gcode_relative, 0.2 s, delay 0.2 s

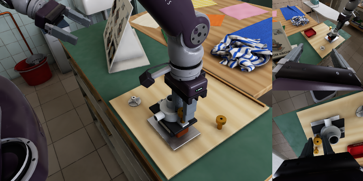R 445 -272 1005, -1 1 -100, 23 97 0, 32. L 389 103 1147, 54 -63 -56, -80 -60 -8, 94. Base. Camera 166 -499 1393, 42 64 -65, 76 -63 -14

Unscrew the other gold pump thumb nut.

T1 G91 G1 X1.1 Y-0.1 Z-0.1 A-0.2 B0.2 C-24.0 S31.7
